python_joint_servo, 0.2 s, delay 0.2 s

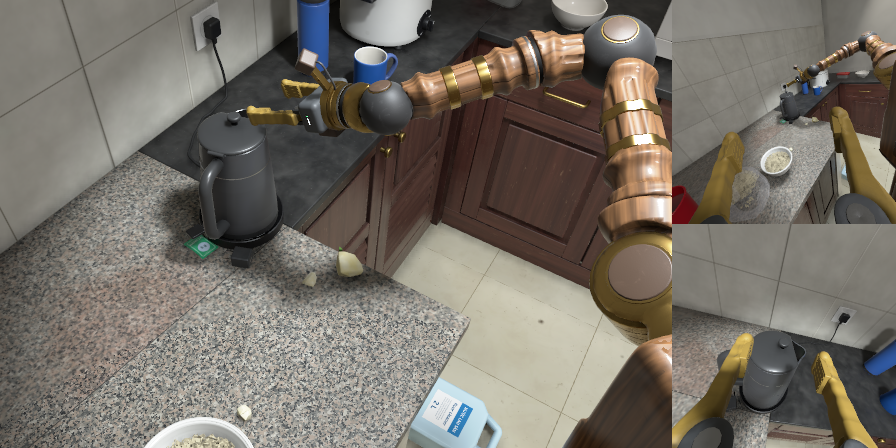R joints 52 118 113 111 23 39 93, 367 -731 324, 65 -68 -35, -72 -69 0, 70. L joints 145 41 33 110 48 -52 64, 428 62 470, -2 -100 -7, -100 2 2, 100. Torso joints 428. Camera 460 76 921, -16 -66 -73, -98 21 2
right.servo_j([0.909, 2.051, 1.966, 1.938, 0.404, 0.684, 1.620])
right.gripper.move(0.070)
left.servo_j([2.536, 0.718, 0.580, 1.919, 0.829, -0.901, 1.124])
left.gripper.move(0.100)
torso.move(0.428)

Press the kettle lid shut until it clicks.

right.servo_j([0.920, 2.112, 1.991, 2.029, 0.449, 0.724, 1.605])
left.servo_j([2.536, 0.718, 0.580, 1.920, 0.830, -0.899, 1.123])
